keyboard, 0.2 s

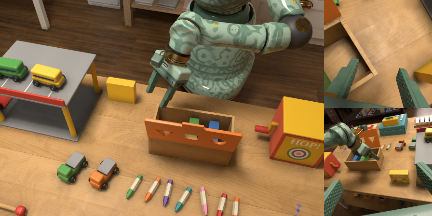R -116 409 928, 17 39 -90, -99 9 -15, 110. L -2 647 587, -36 89 -26, -58 0 82, 58. Camera 780, 1 77 64, 100 -2 0

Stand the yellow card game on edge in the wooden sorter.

L> a18 r2 w15 i1 e8 l1
